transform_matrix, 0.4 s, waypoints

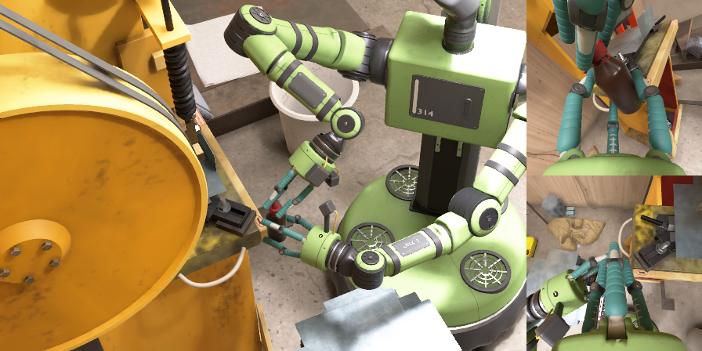R 487 -275 138, 64 -50 -58, -30 -86 41, 27. L 492 -282 71, -20 -98 0, -98 20 -3, 57. Camera 1500 172 1570, -58 -27 -77, -34 94 -7
right matrix: 0.705 -0.304 0.640 0.487 0.082 -0.862 -0.500 -0.275 0.704 0.406 -0.583 0.138; gripper: 0.027
left matrix: -0.034 -0.980 -0.196 0.492 0.006 0.196 -0.981 -0.282 0.999 -0.035 -0.001 0.071; gripper: 0.057

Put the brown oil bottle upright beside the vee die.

right matrix: 0.705 -0.304 0.641 0.487 0.083 -0.863 -0.499 -0.274 0.705 0.405 -0.583 0.139; gripper: 0.010
left matrix: -0.034 -0.980 -0.195 0.492 0.003 0.195 -0.981 -0.282 0.999 -0.034 -0.004 0.071; gripper: 0.091
